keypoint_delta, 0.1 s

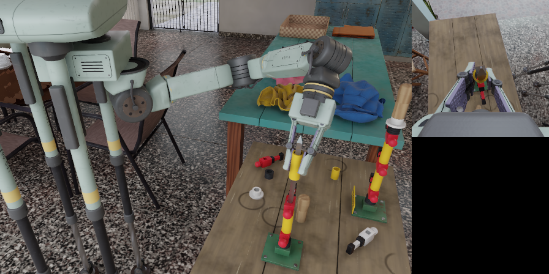R 186 419 570, -31 79 -53, -86 0 50, 21. Base. Camera 697, -1 52 85, 100 2 0

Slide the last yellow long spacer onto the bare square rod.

R500545500482499510519499489 B500500500
